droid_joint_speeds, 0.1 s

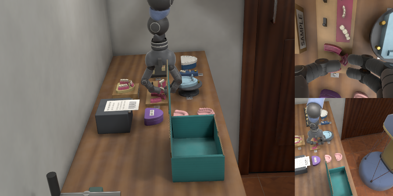R joints 110 42 -121 107 -69 8 -16, 744 -279 38, 0 0 -100, -98 21 0, 12, tips 0 -18 159, 15 16 160, -15 16 160. Torso joints 628. Base. Camera 960 955 634, -11 -89 -44, -98 16 -8

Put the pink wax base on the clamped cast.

[-0.07, 0.00, -0.01, -0.02, 0.04, -0.05, -0.02, 0.90, 0.000, -0.029, 0.000, 0.000, 0.029, 0.001, 0.000, 0.039, 0.011, -0.001, 0.000, 0.000, 0.00]
